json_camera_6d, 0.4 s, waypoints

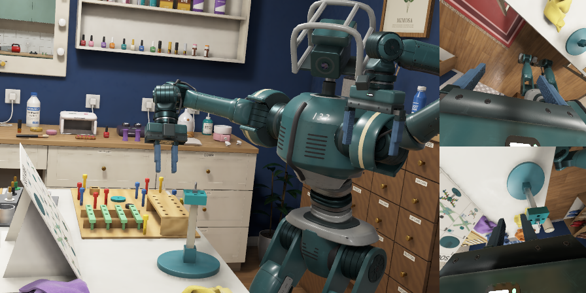R -146 58 1600, 3 96 -28, 95 5 30, 32. L 323 -5 1269, -10 98 18, -64 -20 74, 110. Base. Camera 603, 10 -98 -17
{"right": {"position": [-0.146, 0.058, 1.600], "rotation": [-0.298, 0.274, 0.914, 0.954, 0.053, 0.296], "gripper": 0.032}, "left": {"position": [0.323, -0.005, 1.269], "rotation": [-0.763, 0.038, -0.645, -0.639, -0.198, 0.744], "gripper": 0.110}, "base": [0.000, 0.000, 0.000]}

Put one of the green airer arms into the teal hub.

{"right": {"position": [-0.247, 0.075, 1.707], "rotation": [-0.301, 0.029, 0.953, 0.953, 0.050, 0.300], "gripper": 0.033}, "left": {"position": [0.323, -0.005, 1.269], "rotation": [-0.763, 0.038, -0.645, -0.639, -0.197, 0.744], "gripper": 0.110}, "base": [0.000, 0.000, 0.000]}
